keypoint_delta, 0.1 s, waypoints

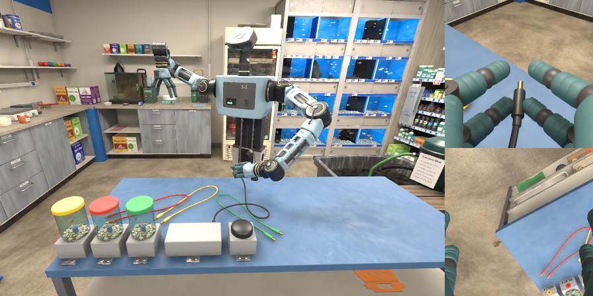R -315 129 1155, 0 100 0, 88 0 -47, 112, tips 19 -66 131, 19 66 131, -19 66 131, -19 -66 131. L 72 452 902, -65 33 69, 73 1 68, 14, tips 19 15 131, 19 -15 131, -19 -12 130, -19 11 129. Base. Camera 1411, 0 35 94, 100 -1 0

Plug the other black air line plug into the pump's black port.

R500500500500500499500501499t500500500i500500500m500500500r500500500 L527485506427498420453498393t500500500i500500500m499515493r499485492 B500500500
